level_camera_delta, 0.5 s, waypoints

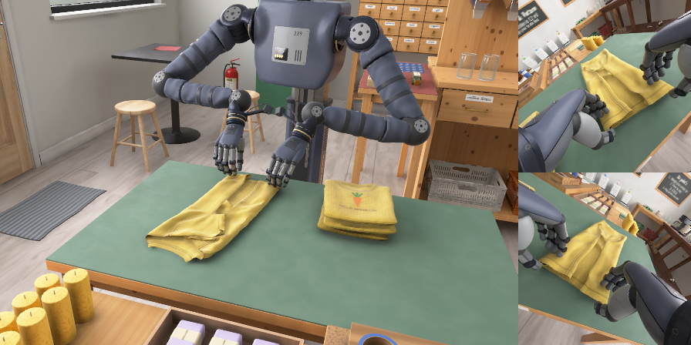R -51 551 1194, 11 98 -15, -38 -10 -92, 32, tips 15 24 124, 21 71 125, 4 71 125, -12 72 122, -28 74 109. L 69 551 1130, -19 98 1, 54 9 84, 32, tips 15 -24 124, 21 -71 125, 4 -71 125, -13 -72 122, -28 -74 109. Base. Camera 583, 1 43 91, 100 -3 0

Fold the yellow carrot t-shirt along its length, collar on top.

R500513500500500500502t500498500i500500500m500500500r500500500l500500500 L500514499500500500502t500502500m500500500r500499500l500500500 B500500500
